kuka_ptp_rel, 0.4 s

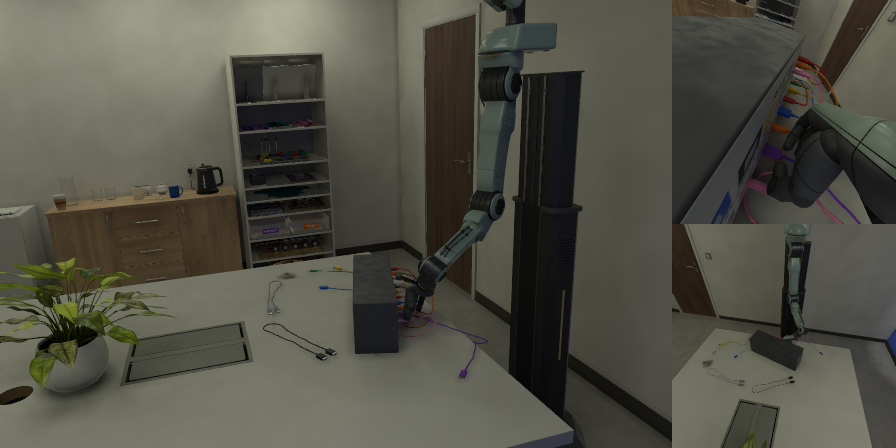R joints -29 3 67 -34 -89 152, 445 38 784, 30 -7 -95, -35 -94 -4, 13, tips 25 32 128, 24 76 130, 8 53 90, -13 48 80. Torso joints 842. Base. Camera 1032 1589 1574, -21 -94 -26, -97 24 -5

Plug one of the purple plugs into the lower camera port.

PTP_REL {A1 0.10, A2 -0.07, A3 0.10, A4 0.06, A5 -0.02, A6 0.13}
GRIP(3.4)
SET_thumb({thumb_x 0.5, thumb_y 3.2, thumb_z 0.8})
SET_index({index_x 0.4, index_y -5.0, index_z -0.1})
